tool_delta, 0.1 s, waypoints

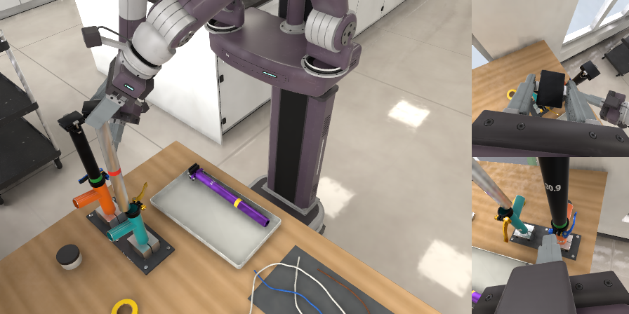R -339 667 717, -23 64 -74, -96 0 29, 0. L -268 428 561, -71 70 -11, -15 1 99, 48. Base. Camera 899, -2 70 71, 100 3 0

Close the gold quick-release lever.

R500500500 L500501499500498500490 B500500500
